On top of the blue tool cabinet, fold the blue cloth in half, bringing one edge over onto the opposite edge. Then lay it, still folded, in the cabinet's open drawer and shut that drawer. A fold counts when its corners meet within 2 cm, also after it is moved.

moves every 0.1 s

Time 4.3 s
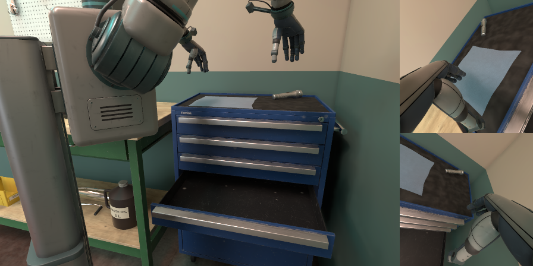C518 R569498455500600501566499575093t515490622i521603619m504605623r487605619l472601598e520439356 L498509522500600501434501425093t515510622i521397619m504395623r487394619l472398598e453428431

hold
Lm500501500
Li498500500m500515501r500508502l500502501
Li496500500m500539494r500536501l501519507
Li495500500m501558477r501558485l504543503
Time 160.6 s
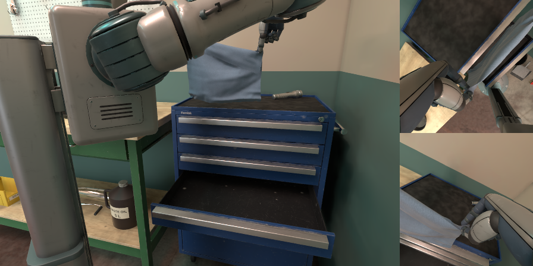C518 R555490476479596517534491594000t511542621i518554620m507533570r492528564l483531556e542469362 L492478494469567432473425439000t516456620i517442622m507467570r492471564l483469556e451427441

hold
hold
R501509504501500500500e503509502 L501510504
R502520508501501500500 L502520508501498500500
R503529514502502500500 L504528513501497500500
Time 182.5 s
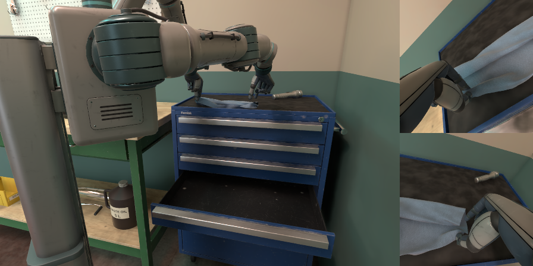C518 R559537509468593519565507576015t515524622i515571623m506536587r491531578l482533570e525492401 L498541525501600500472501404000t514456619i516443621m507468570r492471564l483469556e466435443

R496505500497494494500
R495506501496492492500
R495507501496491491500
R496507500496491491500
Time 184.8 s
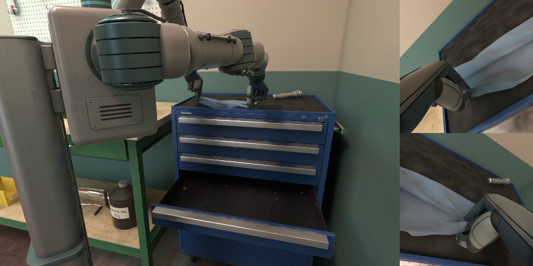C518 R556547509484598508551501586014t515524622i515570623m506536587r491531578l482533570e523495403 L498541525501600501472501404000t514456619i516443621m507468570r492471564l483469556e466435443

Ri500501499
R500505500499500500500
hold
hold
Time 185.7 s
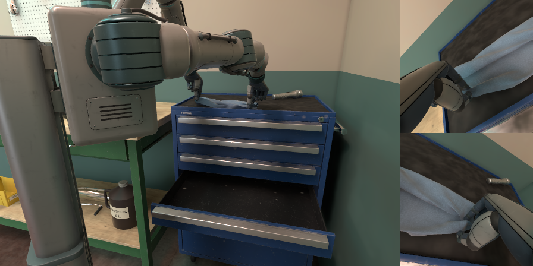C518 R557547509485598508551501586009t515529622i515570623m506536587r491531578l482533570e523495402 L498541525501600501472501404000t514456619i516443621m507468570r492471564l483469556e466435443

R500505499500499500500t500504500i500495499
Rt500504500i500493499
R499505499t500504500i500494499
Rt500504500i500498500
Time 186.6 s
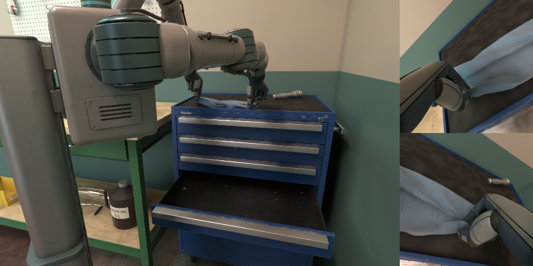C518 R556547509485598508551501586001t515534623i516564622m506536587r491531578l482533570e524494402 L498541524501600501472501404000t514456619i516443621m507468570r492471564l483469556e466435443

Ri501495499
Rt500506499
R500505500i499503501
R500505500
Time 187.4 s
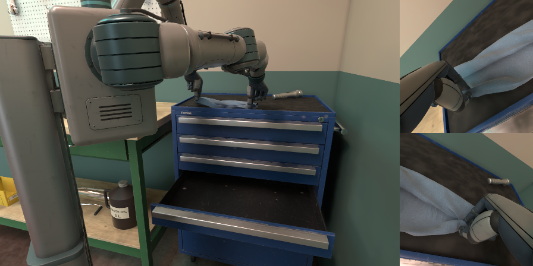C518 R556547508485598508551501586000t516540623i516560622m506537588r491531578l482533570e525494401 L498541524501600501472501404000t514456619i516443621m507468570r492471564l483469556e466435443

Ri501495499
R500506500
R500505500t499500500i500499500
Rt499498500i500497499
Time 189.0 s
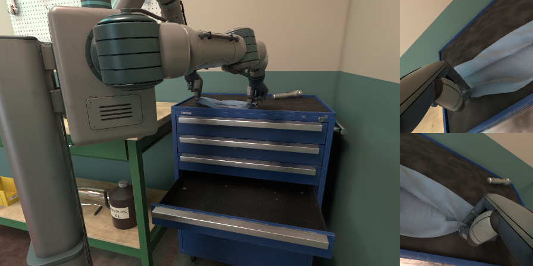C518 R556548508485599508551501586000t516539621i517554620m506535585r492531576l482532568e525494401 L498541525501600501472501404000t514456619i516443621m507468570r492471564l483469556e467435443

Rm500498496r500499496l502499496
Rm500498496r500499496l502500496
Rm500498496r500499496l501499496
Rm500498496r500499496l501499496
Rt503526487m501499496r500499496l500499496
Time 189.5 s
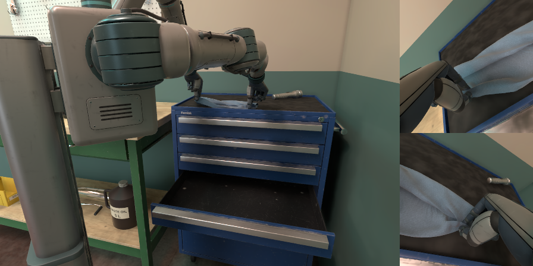C518 R556548508485599508551501586000t516540621i517553620m506534581r492529571l484531562e525494401 L498541525501600501472501404000t514456619i516443621m507468570r492471564l483469556e466435443

R501506501m501499496r500499496
Rm501499496r500499496l500500498
R500505500m500499496r500499496l500501498
Rt503526486m500499496r500500496
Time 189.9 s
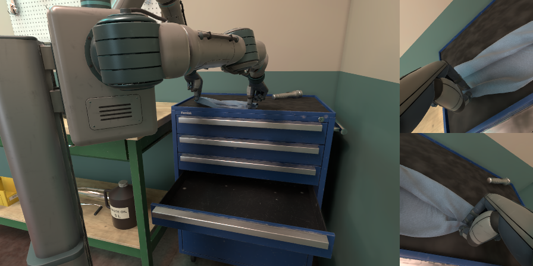C518 R556548508485599508551501586000t516540621i517554620m507533578r492528567l483530558e525494401 L498541525501600501472501404000t514456619i516443621m507468570r492471564l483469556e467435443

Rm500499496
Rm500499496r500500497
Rm500500496r500500497l501500500
hold
Rm500500497r500501498
Rm500500498
hold
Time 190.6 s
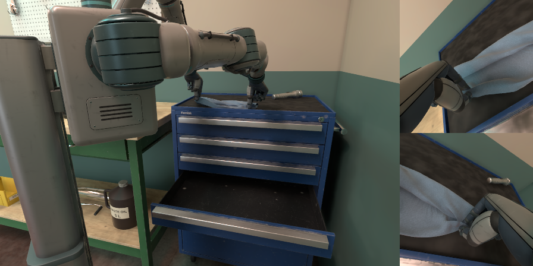C518 R556548508485599508551501586000t516540621i517554620m507532570r492529564l483531556e525494401 L498541525501600501472501404000t514456619i516443621m507468570r492471564l483469556e466435443

hold
R500495499500499501500 L500496500497500501500
R499484497500497500500 L500489498494500502500
R499473495501497500500 L500483496493501503500
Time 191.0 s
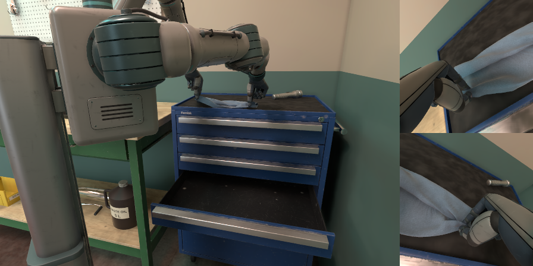C518 R556544508484599507548501587000t516540621i517554620m507532570r492529564l483531556e526492400 L498538524499600495472495404000t514456619i516443621m507468570r492471564l483469556e467435441

R498467493501496500500t502519492i504478490 L498478494491501504500
R496463491501496501500t501511496i503486495 L496472493488502503500e488493497
R494462491501496502500 L495467494486503502500
R495463491500496502500t501513495i502484494 L493466495485503502500
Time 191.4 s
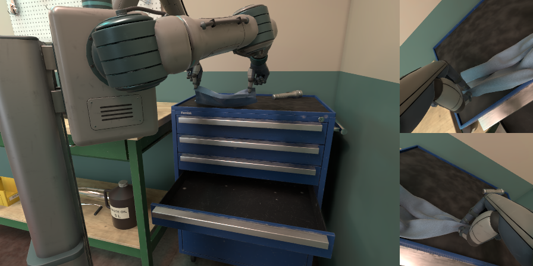C518 R554528504482598508543500590000t516539621i521551620m507532570r492529564l483531556e530483394 L496525520495597477469477408000t514456619i516443621m507468570r492471564l483469556e463432438

R495468492500496502500t500513495i499486494 L493469494486503502500
R496477494t501514495e503492492 L496477495490503502500
R498485495500498501500e503497495 L499485497493502501500
L500493499
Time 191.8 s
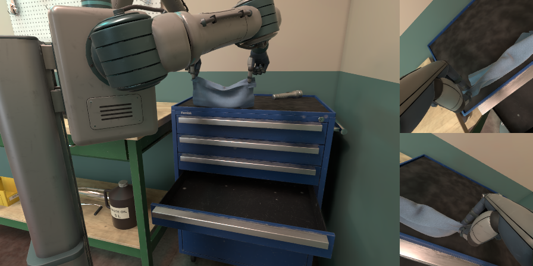C518 R553518501481598507540501592000t514539621i519551620m507532570r492529564l483531556e532479391 L494516518493593465467464413000t514456619i517443621m507468570r492471564l483469556e457429441

R501499500500500500500
hold
hold
hold
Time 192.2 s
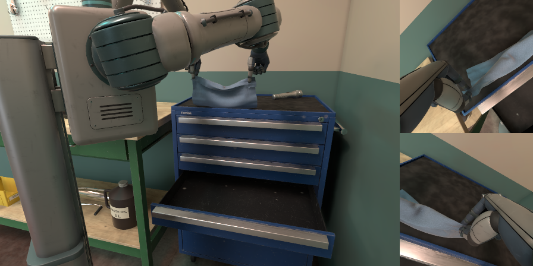C518 R553519501481598507540501592000t514539621i519551620m507532570r492529564l483531556e532479391 L494516518493593464467464413000t514456619i517443621m507468570r492471564l483469556e457429441

hold
hold
hold
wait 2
R498492498501500500500 L498492498498500500500
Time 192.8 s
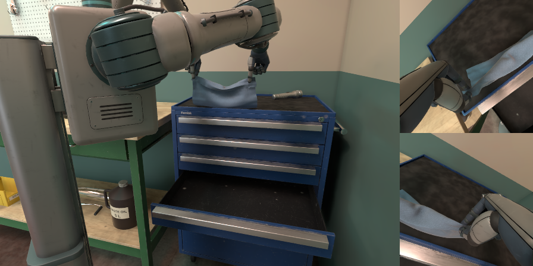C518 R553519501481598507540501592000t514539621i519551620m507532570r492529564l483531556e532479391 L494516518493593464467464413000t514456619i517443621m507468570r492471564l483469556e457429441

R495483495502499500500 L496482496495501500500
R493472492503499500500 L493471493492502500500
R491464490503499500500 L491463491490502501500
R490460489503499500500 L490459491489502501500
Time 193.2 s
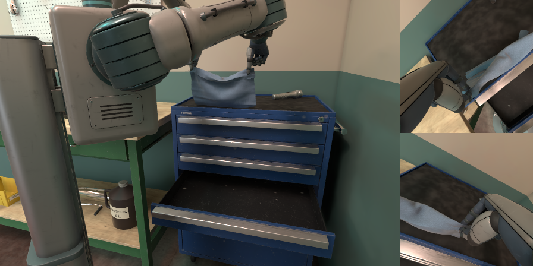C518 R550508498481597511539497592000t514539621i519551620m507532570r492529564l483531556e534473386 L491505515492589455465455418000t514456619i517443621m507468570r492471564l483469556e451427441

R489459488504499500500e502484484 L490457491488502501500e485496506
R488460487504499500500e503485481 L489458489486502501500e491498505
R487463484504498500500e503485480 L489462486486502502500e496499503
R487473482502498501500 L488473484489502506500e500500501
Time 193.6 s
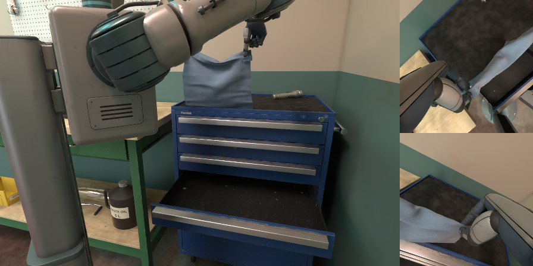C518 R545491492481597516537492592000t514539621i519551620m507532570r492529564l483531556e535466377 L486487509490579440464441428000t514457619i517443621m507468570r492471564l483469556e447426443

R487484481501498501500 L488483482491502511500
R487491481500498501500 L489492482492501513500
R489495482500498501500 L490497483493501512500
R492498487500498501500 L492499487495501508500
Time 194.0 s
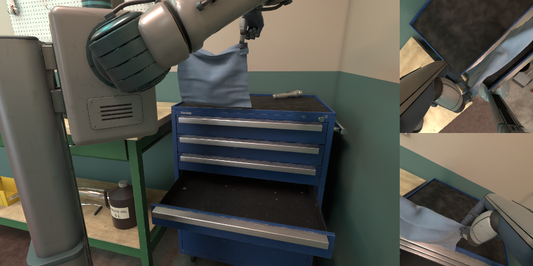C518 R540486484479596517535491593000t514539621i519551620m507532570r492529564l483531556e537462368 L481482501477569431474427437000t514457619i517443621m507468570r492471564l483469556e447426442

R495499492500499501500 L495499492497501505500
R497499497
hold
hold
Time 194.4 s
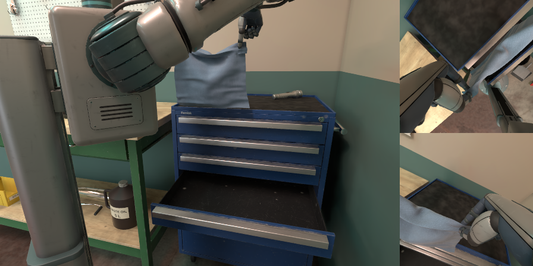C518 R538485482478596517534491594000t514539621i519551620m507532570r492529564l483531556e538462366 L480482499474566429476425439000t514457619i517443621m507468570r492471564l483469556e448426441

R500501500 L500500500
hold
hold
hold
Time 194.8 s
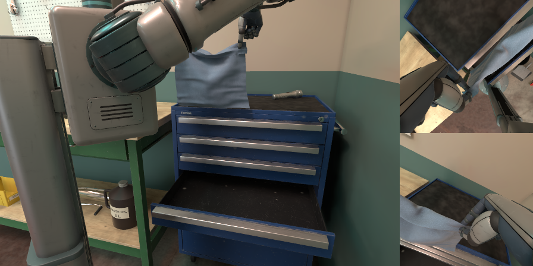C518 R538485482478596517534492594000t514539621i519551620m507532570r492529564l483531556e538462366 L480481499474566429476424439000t514457619i517443621m507468570r492471564l483469556e447426441

hold
hold
hold
hold
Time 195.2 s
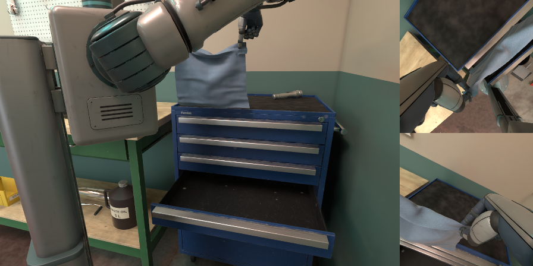C518 R538485482478596517534492594000t514539621i519551620m507532570r492529564l483531556e538462366 L480482499474566429476424439000t514457619i517443621m507468570r492471564l483469556e447426441

hold
hold
hold
hold
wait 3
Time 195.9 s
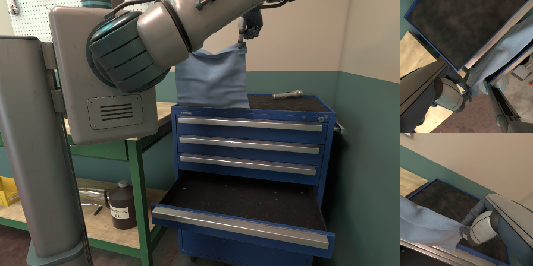C518 R538485482478596517534492594000t514539621i519551620m507532570r492529564l483531556e538462366 L480482499474566429476425439000t514457619i517443621m507468570r492471564l483469556e447426441

R501508504501500500500 L501509504500499502500
R503518509502501499500 L503519510499498504500
R506525516503502498500e504512507 L506526516499498506500
R508526521504502498500 L508526521501498505500
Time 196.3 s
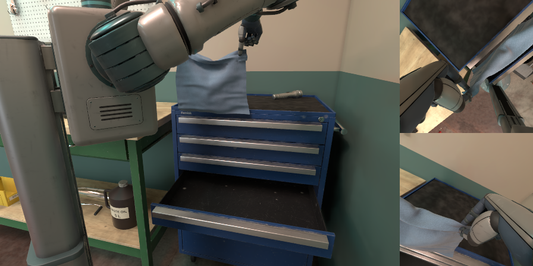C518 R540493487480596520536488593000t514539622i519551620m507532570r492529564l483531556e539464368 L481490504471563428483423439000t514457619i517443621m507468570r492471564l483469556e452428446

R508522523505502498500 L508520523506499499500
R508514523506503498500 L508512523511500493500
R508508524506503498500t503516494i502486494 L507506524514501491500
R509507527506503497500t503519492i502483492 L509505525515502490500
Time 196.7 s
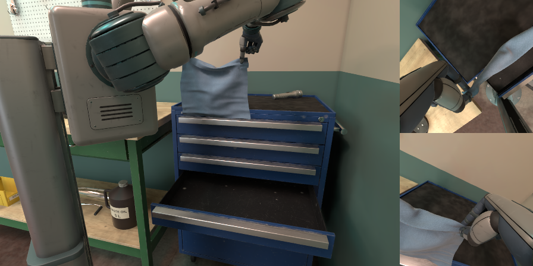C518 R543499498483594529539480590000t513539621i517551620m507532570r492529564l483531556e538468374 L484495515477576439476435428000t514457619i517443621m507468570r492471564l483469556e455429449

R511509528506503497500t504521491i504480491 L511506527515502490500
R512510527506503498500t505524489i505477489 L512507528515502490500e504501497
R512510524506503498500t505526487i505475487 L513508528514503492500
R511510521506504498500t506530485i506473485 L514509528514503494500
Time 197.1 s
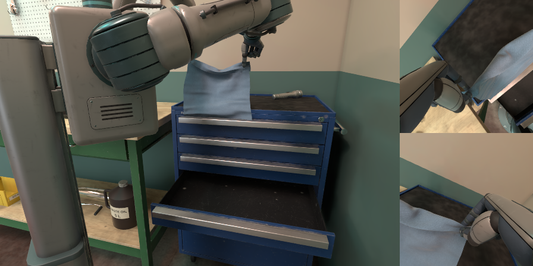C518 R548503509487592537542471586000t513539622i518550619m507532570r492529564l483531556e535473383 L489499528484589457467454418000t514457619i517443621m507468570r492471564l483469556e456430449

R511511519506505499500e496514515 L515511528515503494500
R511512519506504499500e495514513 L516512528515503494500
R511513518506504499500t505527486i505475486e494511514 L516513528514503494500
R512513517506505499500t505525488i505477488 L517513528514503494500
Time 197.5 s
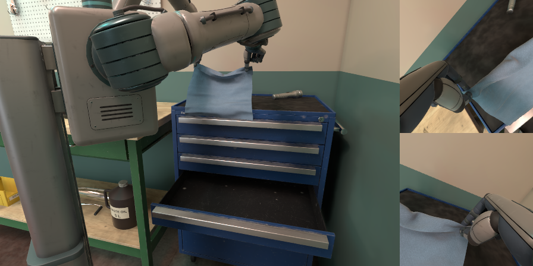C518 R553508518491589546547464580000t513539622i518551620m507532570r492529564l483531556e532478390 L496505541489597477460474412000t514457619i517443621m507468570r492471564l483469556e460432452

R511512514504506499500t505523490i504479490 L517511526513505494500
R510511510501507499500t504519492i503483492 L518510524511506494500
R509509507498509500500t504517493i503484493 L520509522509508494500
R508509505497510500500t503515494i502487494 L522509521508509495500
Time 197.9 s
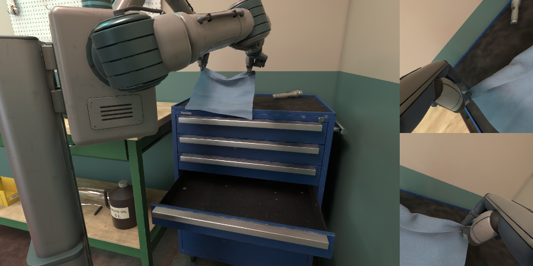C518 R557513522496588547556463574000t513539622i518551620m507532570r492529564l483531556e528480396 L504509552495600493450491414000t514457619i517443621m507468570r492471564l483469556e461434458

R508508503496509500500 L521508520508509495500
R507507502496508500500t503515494 L519508518507509495500
R505505501497507500500 L514506513505507496500
R503503500498504500500 L509503508503504498500
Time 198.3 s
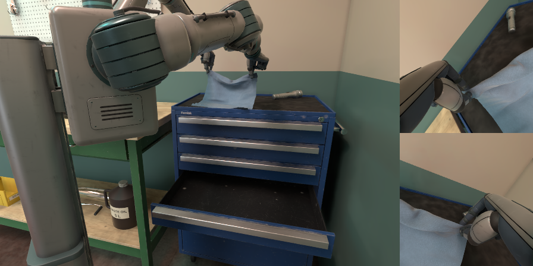C518 R560515523501591542564466570000t513540622i522549619m507532570r492529564l483531556e523480400 L511512560500600501440501420000t514457619i517443621m507468570r492471564l483469556e459437467

R502501500499502500500 L505501503
R501501499 L502500500501500499500
hold
hold
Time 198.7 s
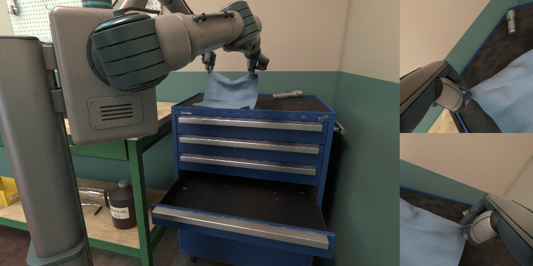C518 R560516523502591542564467569000t513540622i522549619m507532570r492529564l483531556e522481401 L512512560501600503440503420000t514457619i517443621m507468570r492471564l483469556e459437468

hold
hold
hold
L500500500
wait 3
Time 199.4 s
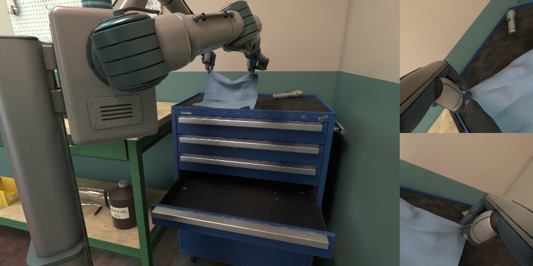C518 R560516523502591542564467569000t513540622i522549619m507532570r492529564l483531556e523481401 L512512561501600503440503420000t514457619i517443621m507468570r492471564l483469556e459437468

R502494503501501499500 L505498504501502499500
R505488505502503499500 L510496509502504497500
R504487505502503499500 L511496510503504496500
R503490504501503499500 L508497508
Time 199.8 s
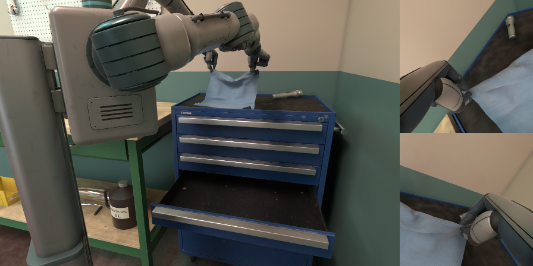C518 R562511525504590544566465566000t513540622i522549619m507532570r492529564l483531556e520481403 L515511564504600506437507423000t514457619i517443621m507468570r492471564l483469556e458438471

R502494502 L505497504501501498500
hold
hold
hold
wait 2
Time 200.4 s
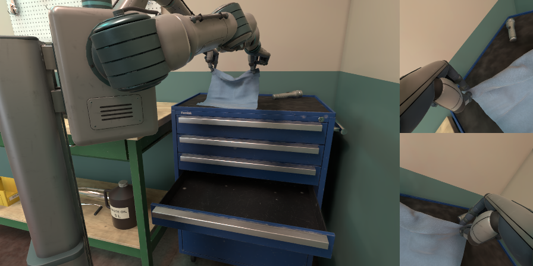C518 R562510525505590544567464565000t513540622i522549619m507532570r492529564l483531556e519481404 L516510565506600506436508423000t514457619i517443621m507468570r492471564l483469556e457439472

L500500500
hold
R500499500501500500500 L501500501
R500495502502500499500 L506500505501501500500
R500495503503500498500 L510501510502502500500
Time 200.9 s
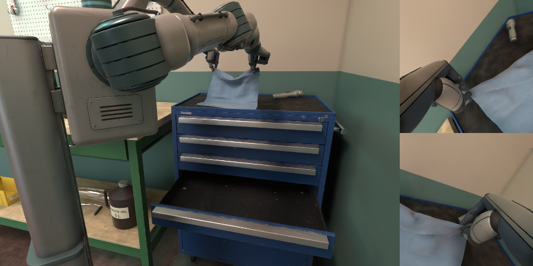C518 R562509525506589546566462564000t513540622i522549619m507532570r492529564l483531556e519481404 L518510566506600507435509424000t514457619i517443621m507468570r492471564l483469556e458439473

R500509503503500500500 L512512512502503499500
R500526502502499503500 L511523512502503498500
R500535502501499504500 L510530511503503497500
R500536501501499504500i498488495e506520500 L510531511503503497500
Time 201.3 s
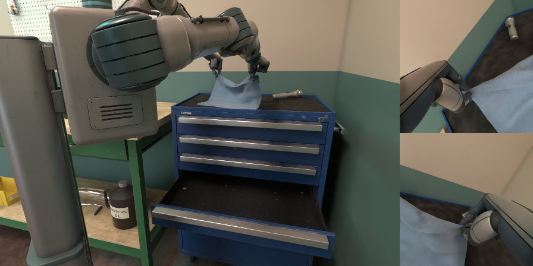C518 R562520526502588548567463564000t513540622i522549619m507532570r492529564l483531556e520484404 L522520572509599510432514428000t514457619i517443621m507468570r492471564l483469556e459445480

R499534500502498503500e507519498 L508530508503502498500
R500533499502497501500 L506530505502500498500
R499533499503497500500t504516494i499488494 L506531503
R500530500503498499500 L505530504501500499500
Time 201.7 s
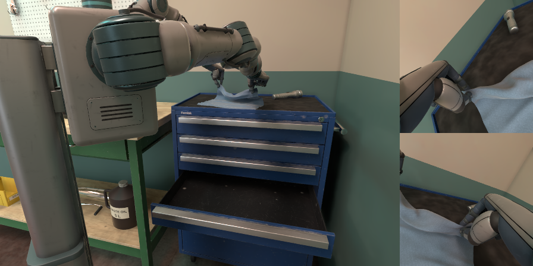C518 R562534526499586551565462565000t511539622i519550619m507532570r492529564l483531556e522491403 L525533574511599513432517428000t514457619i517443621m507468570r492471564l483469556e459452487

R500525500502498500500 L504525504
R500517500t506515495l500500501 L503517502501500499500i505527488l500500501
R500509499t505507497i501495498m500500503r499500502l500500502 L501508500t504487494i503518493m500500503r500500502l501500503
Rt505494500i499510503m500502511r499501507l500501509 Lt502505501i500500499m500499506r500499507l500500509
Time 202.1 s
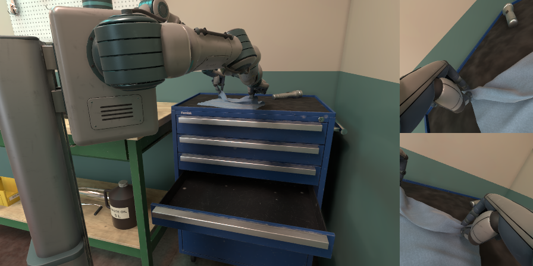C518 R562541526498585552564461566000t510540621i518551619m507532571r492529565l483531557e522495403 L526540575511598514432518429000t514457619i516443621m507468571r492471566l483469557e459456491

Rt505484500i498520503m500503511r499502512l499501512 Lt502519503i499487502m500497514r500500509l499499514
Rt504483500i497523503m499504513l499501511 Lt501521503i498484502m500498509r499498510
R500500501i498515501r500502507 Lt500518502
Rt500495500i499505500m500501506l500501504 Lt500507500i500494500m499498506
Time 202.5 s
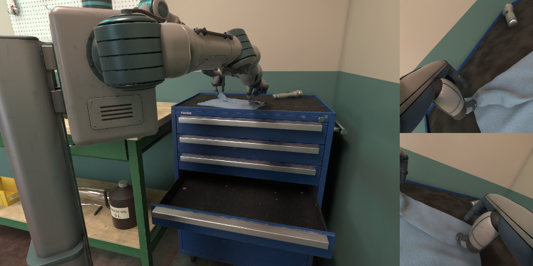C518 R562540526498585552564461566016t515523621i515572623m506536585r491531577l482532569e522495403 L526540575512598514432518429015t515477622i515428623m507465581r491469577l482468569e459456491

Rm500500502 Li500499500m499499505r500499501l500499502
Rm500500501
Lm500499502
R500498500t500497500i500503500 L500498500t500503500i500497500
R499488497 L500488498
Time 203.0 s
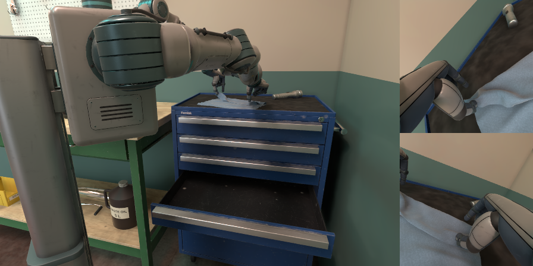C518 R562540526498585552564461566017t515523622i515572623m506536587r492532579l482532570e522495403 L526539575512598514432518429017t515478622i515427623m506464587r491469578l481468571e459456491

R498477493 L498477494
R496470484500500499500e516466480 L495470484
R493472478 L492472478l501500500
R494481483 L494482484
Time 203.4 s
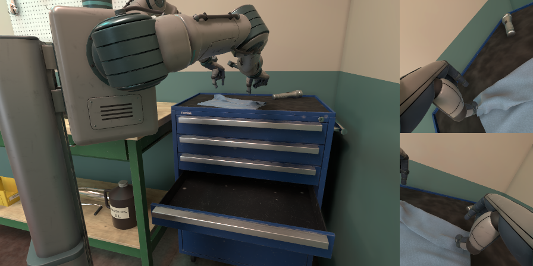C518 R560529521499585552564460566020t515520622i515575623m506536587r492532579l482532570e528482396 L524529569512598514432518429021t515480622i515425623m506463587r491469578l481468570e456447484

hold
L500502502
hold
hold
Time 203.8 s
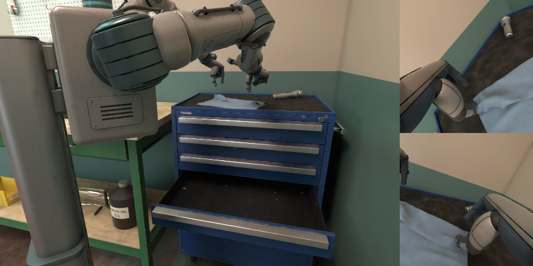C518 R560528519499585552564461566020t515520622i515575623m506536587r492532579l482532570e529479394 L524528568512598514432518429021t515480622i515425623m506463587r491469578l482468570e456445483

hold
R500498498 L500497498
R500499499 L501498499
hold
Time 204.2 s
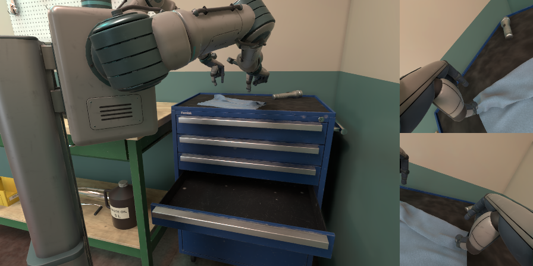C518 R559528519499585552564461566020t515520622i515575623m506536587r492532579l482532570e529479394 L524527568512598514432518429021t515480622i515425623m506463587r491469578l482468570e456445483

R500500500 L500500500
hold
hold
R500500497498500500500 L494502493499499501500t500499500i500503500e502496493
